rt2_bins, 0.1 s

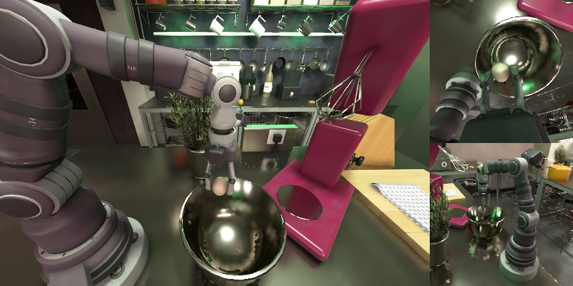R 226 -137 182, -2 0 -100, 46 -89 -1, 33. Camera 65 -278 411, 62 60 -51, 69 -72 0

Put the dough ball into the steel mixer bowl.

0 130 125 128 129 127 124 169
